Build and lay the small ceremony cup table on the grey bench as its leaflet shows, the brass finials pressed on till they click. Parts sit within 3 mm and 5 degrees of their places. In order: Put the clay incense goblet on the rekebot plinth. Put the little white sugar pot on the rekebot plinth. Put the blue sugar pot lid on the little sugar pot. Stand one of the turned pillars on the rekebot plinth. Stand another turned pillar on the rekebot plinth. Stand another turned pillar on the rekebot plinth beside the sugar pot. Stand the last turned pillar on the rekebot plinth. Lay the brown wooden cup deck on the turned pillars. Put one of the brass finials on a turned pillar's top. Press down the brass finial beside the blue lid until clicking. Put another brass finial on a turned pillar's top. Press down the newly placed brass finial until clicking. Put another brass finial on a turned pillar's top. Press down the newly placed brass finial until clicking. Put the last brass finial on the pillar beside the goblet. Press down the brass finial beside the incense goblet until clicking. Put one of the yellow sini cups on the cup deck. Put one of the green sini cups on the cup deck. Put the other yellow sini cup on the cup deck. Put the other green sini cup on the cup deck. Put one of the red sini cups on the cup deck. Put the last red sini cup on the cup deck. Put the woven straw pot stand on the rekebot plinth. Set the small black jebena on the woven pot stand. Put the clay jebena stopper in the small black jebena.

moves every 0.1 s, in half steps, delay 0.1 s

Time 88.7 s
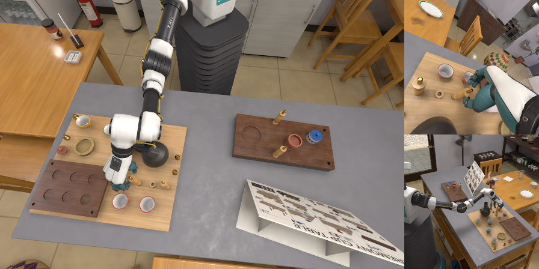C566 R444672282500600500456500410036t515522624i524572625m507572625r490540566l479539559e464640383

R501538504
R503518503
hold
R501496504
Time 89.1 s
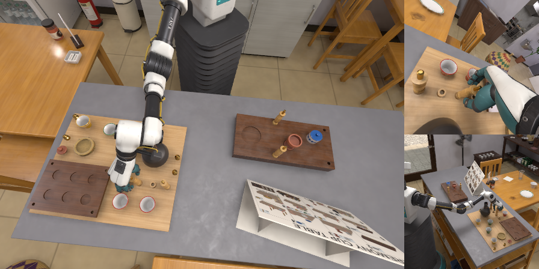C566 R445677282500600500456500410036t515522624i524572625m507572625r490540566l479539559e465642383

hold
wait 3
R502494506
hold
hold
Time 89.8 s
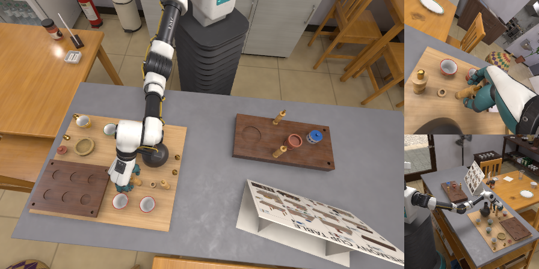C566 R445677282500600500456500410036t515522624i524572625m507572625r490540566l479539559e464642384

hold
Rt500505500i500495500m500495500
hold
Rt500505500i500495500m500495500
Rt500505500i500495500m500495500
Rt500504500i500495500m500495500
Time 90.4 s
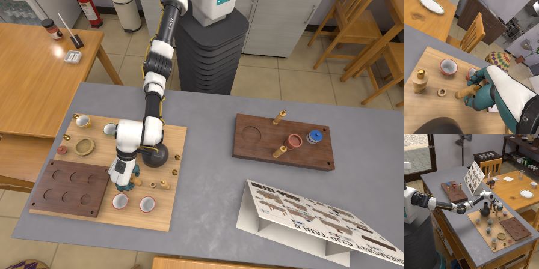C566 R445677282500600500456500410023t515528625i524566626m507566625r490540566l479539559e464642384

Rt500504500i500494500m500495500
Rt500504500i500494500m500495500
Rt499500500i500499500m500497500
Rt501511497i499495498m499496498r500500499
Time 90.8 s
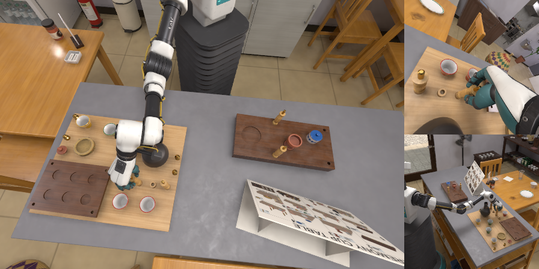C566 R445677282500600500456500410017t515529625i524561626m507562626r490540566l479539559e464642384

Rt502522492i498491496m499492495r500500497l500501498
Rt503530488i498487495m499488494l501500497
Rt503528489r500500497l501500497
Ri498485494m500487494r500500497l501501497
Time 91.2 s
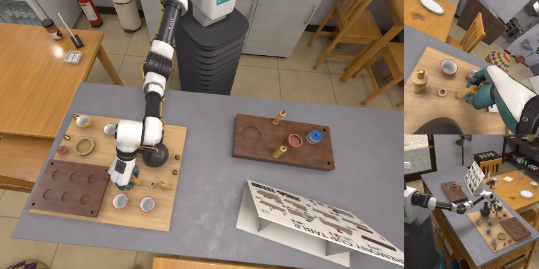C566 R445677282500600500456500410014t515532624i524561625m506561625r490540563l479539557e464642384

Rr500500497l500500498
R501484504i497486495r500500497l500500498
R501464504r500501497l500500498
R516448510
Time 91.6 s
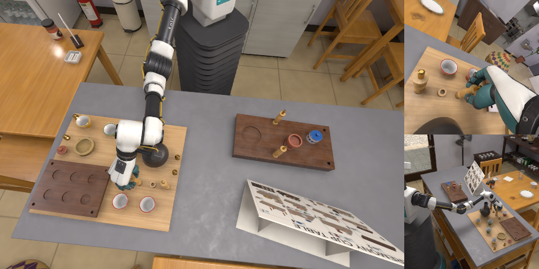C566 R445676282500600500456500410014t515532624i524561625m507561625r490540559l479539554e464641383

R545446520
R576450531r499501498l500501499
R596454536
R603454538
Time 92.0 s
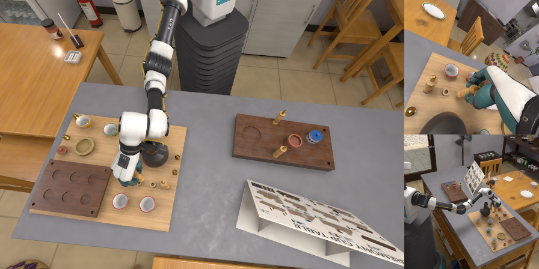C566 R454667285500600500456500410014t515532624i524561625m507561625r490542557l479540552e465645385

R604456537r500501499l500501499
R590462532
R570470526
R543480519
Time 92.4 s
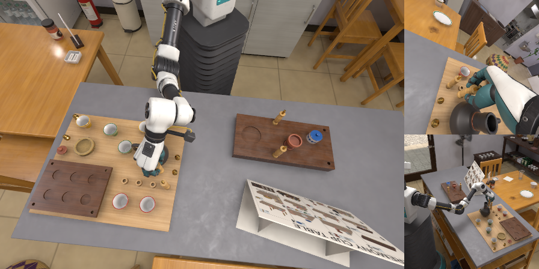C566 R474659292500600500456499410014t515532624i524561625m507561625r490543556l478541551e474648385

R520488512
hold
hold
hold
